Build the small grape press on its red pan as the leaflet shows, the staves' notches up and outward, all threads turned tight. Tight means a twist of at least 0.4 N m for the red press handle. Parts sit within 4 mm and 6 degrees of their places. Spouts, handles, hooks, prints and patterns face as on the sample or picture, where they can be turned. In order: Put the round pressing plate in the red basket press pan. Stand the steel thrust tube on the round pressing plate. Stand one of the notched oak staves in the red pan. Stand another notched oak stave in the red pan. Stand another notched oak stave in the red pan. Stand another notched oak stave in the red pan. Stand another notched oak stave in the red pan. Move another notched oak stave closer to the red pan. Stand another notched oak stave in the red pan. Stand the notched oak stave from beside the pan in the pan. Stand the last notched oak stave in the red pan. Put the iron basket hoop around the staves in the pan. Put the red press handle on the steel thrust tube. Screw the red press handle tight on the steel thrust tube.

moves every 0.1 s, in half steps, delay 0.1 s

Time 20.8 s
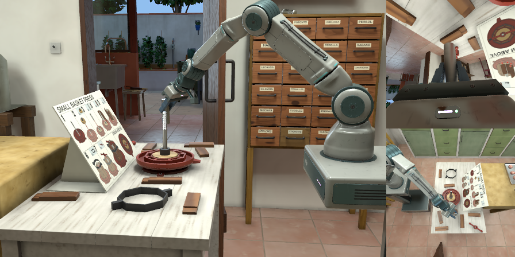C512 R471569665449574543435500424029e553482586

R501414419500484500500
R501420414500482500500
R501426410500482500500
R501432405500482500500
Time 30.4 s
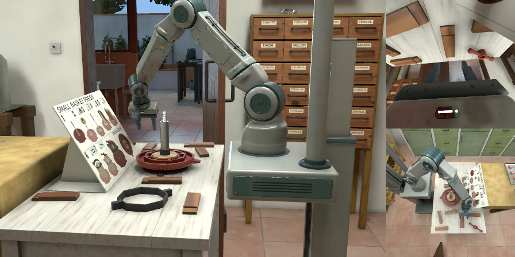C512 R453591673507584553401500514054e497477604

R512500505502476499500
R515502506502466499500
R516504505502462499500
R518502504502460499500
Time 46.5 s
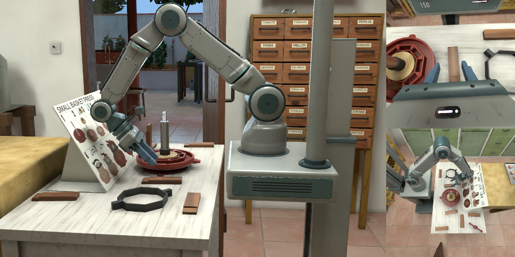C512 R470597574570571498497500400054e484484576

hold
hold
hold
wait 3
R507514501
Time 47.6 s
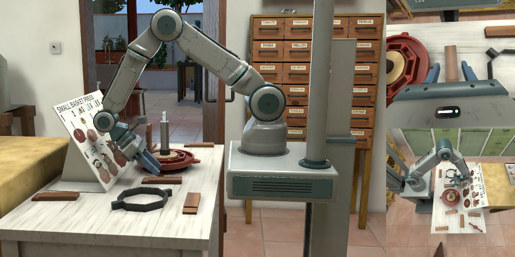C512 R473605573571571498496500400054e481488575

R507530501
R502516499
R500506500
hold
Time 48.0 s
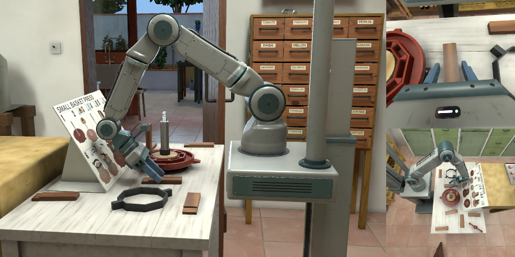C512 R475610573571571497495500400054e478492575

R500500500498500501473
hold
hold
hold
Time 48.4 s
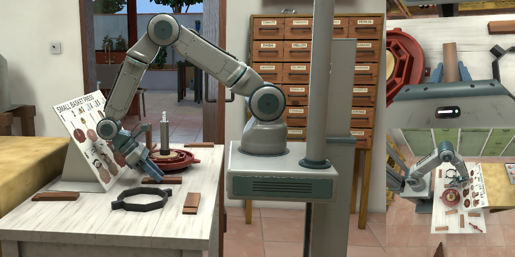C512 R475610573570571497495500400037e478491575

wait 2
R501482502
R501460506499498503500
R502432517500490513500
R506414528501484522500
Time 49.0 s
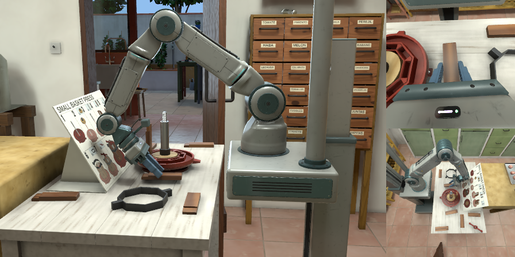C512 R475605574569572497497499400037e480489576

R511404537499480528500
R517404543497478529500
R518412547496476531500
R523420547496474530500
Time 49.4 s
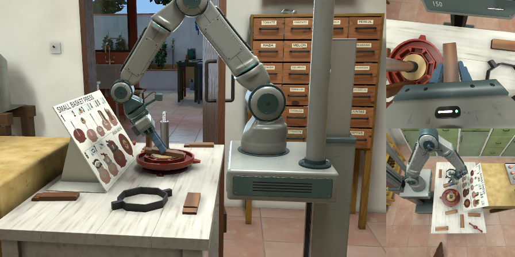C512 R477586582553585505511499401037e500469577

R526430548496474530500
R526438552495474528500
R525446555492472527500
R523452556489472526500
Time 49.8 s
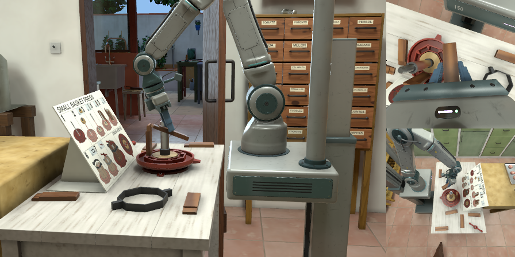C512 R482572592531594510530500405037e525456579

R520462558489472526500
R519468560489472526500
R514476560488472525500
R511482562486472524500
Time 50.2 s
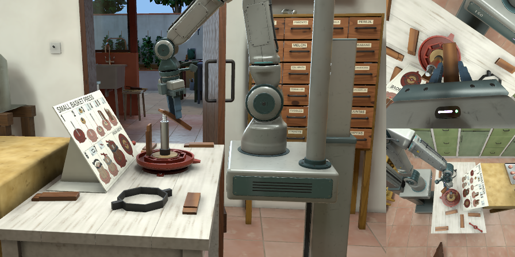C512 R486564604511599506549500413037e544451579

R504490562485472522500
R498496560485472522500
R493500558482470521500
R492504557482470521500
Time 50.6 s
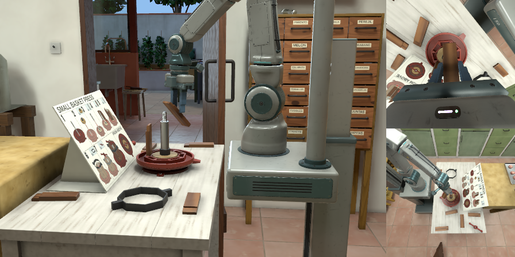C512 R486562617494600495564500424037e550451580

R488510554481470519500
R486514551480470518500
R482516546479468516500
R481520544479468516500
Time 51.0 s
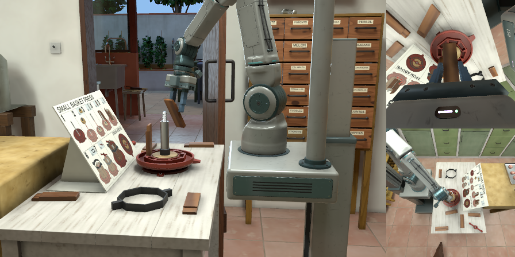C512 R483564628483596478579500439037e541453587

R481524537476470515500
R481528533475470513500
R480530527476470511500
R484532520476470511500
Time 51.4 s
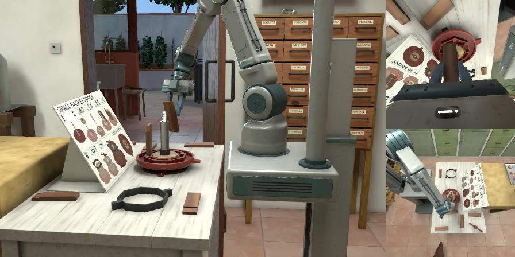C512 R479570635480588458590500457037e528458601

R489536508475470509500
R492540498474470507500
R495540491474472507500
R497538486476474506500
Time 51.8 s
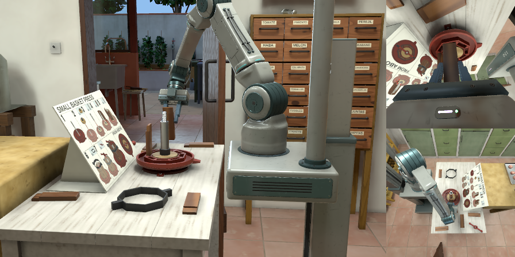C512 R477577637486578439597500478037e518468615

R500532479484482504500
R496524472
R498512479
R500504491500500500500
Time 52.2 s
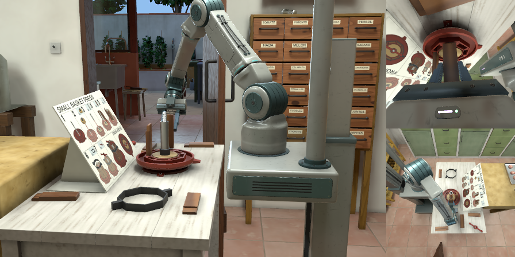C512 R476583632491571430599501488037e513475622

hold
hold
hold
hold
hold
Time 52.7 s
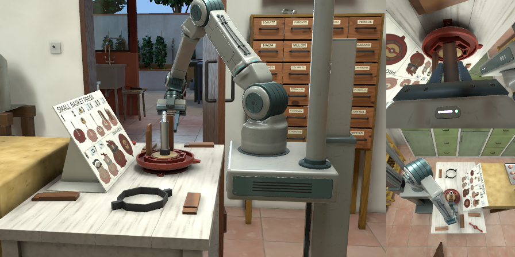C512 R476583632491571430599501488037e512475622

R499500498
R499502494497500499500
R497504490495500498500
R498506492495500498500
R498508496496502500500
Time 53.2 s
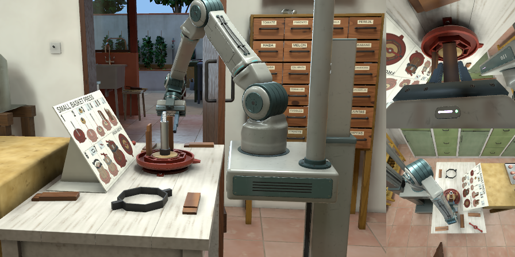C512 R476584630491570429599500488037e512476622

R499510498
R500512500
R500510500
R500510500
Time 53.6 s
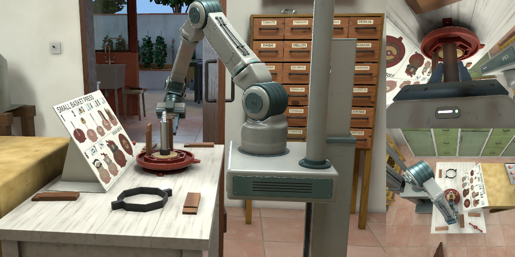C512 R476586630491569428599500487037e511477624

R500510500
R500512500
R500510500
R500508500
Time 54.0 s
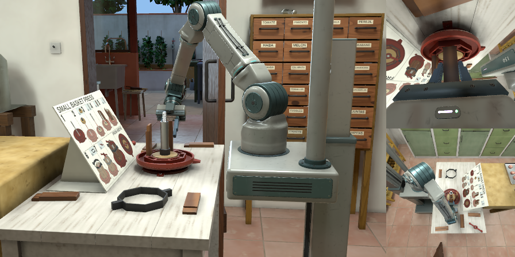C512 R476588630491569428599500487037e510478625

hold
hold
hold
R500500500500500500510
R500500500500500500504
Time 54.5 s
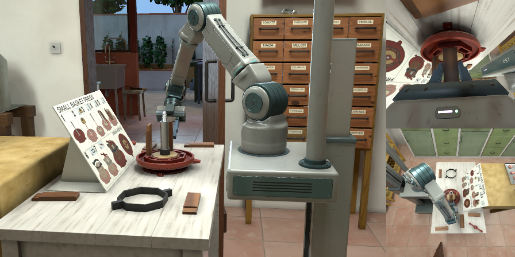C512 R476589630490569428599500487037e510479625

hold
hold
hold
hold
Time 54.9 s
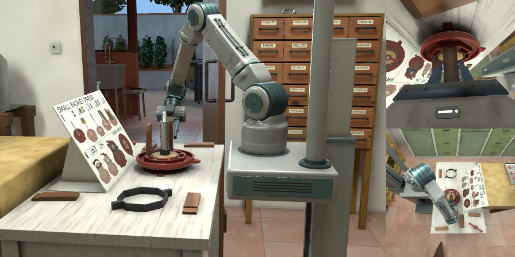C512 R476589630490569428599500487041e510479625

R502486512
R503470523504500500500
R507442521515500499500
R508420507526498497513
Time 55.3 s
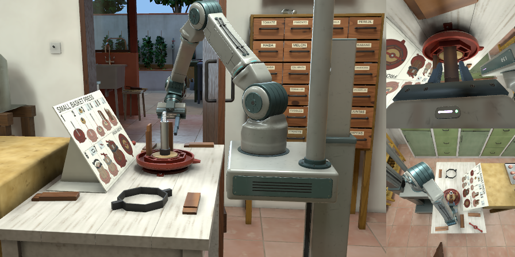C512 R476585633490570429599500487041e511478625

R506408481534500495500
R504410457537500496500
R501422434537500496500
R502438419536500494500
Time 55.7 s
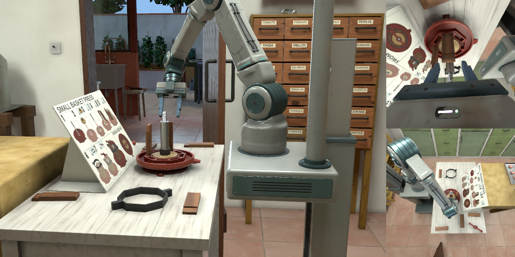C512 R477567628493585448599500487054e522463607

R503456410534500495500
R507468403534498495500
R511482399534498495500
R515496397535500497500
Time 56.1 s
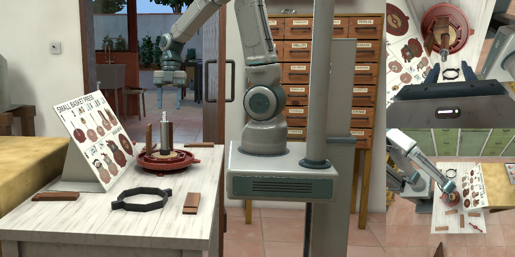C512 R479559609497596471599500488054e539453586

R518512399535500497500
R521522400534500495500
R522532402534500495500
R522538406534500495500
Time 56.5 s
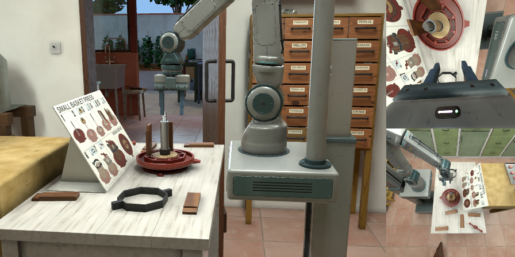C512 R483561588500600496599499488054e553451577

R523544408534500495500
R523548408532502496500
R521552409533502498500
R521552409535502497500
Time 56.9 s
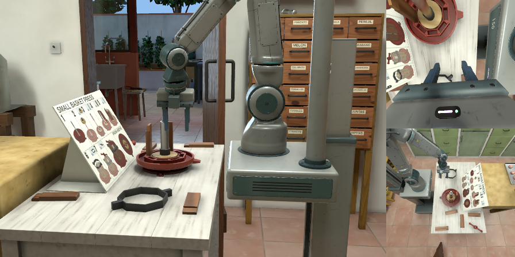C512 R488571569503598521599499489054e549451574

R520554410534500495500e388526456
R518554411532500496500e383538436
R518552411533502498500e386550416
R517552409533502498500
